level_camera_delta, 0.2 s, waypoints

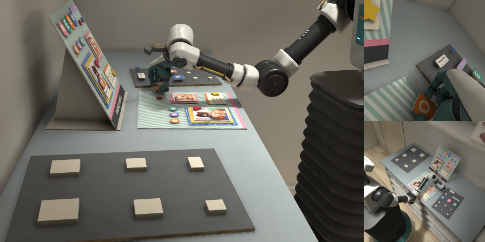R -60 498 1431, 0 100 0, -54 0 84, 16, tips 17 25 107, 18 67 108, 6 45 64, -10 41 58, -21 41 52. Base. Camera 506, 1 39 92, 100 -4 0

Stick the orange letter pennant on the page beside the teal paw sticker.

R500487499500500500485t500502499i501496498m500500500r500500501l500500500 B500500500
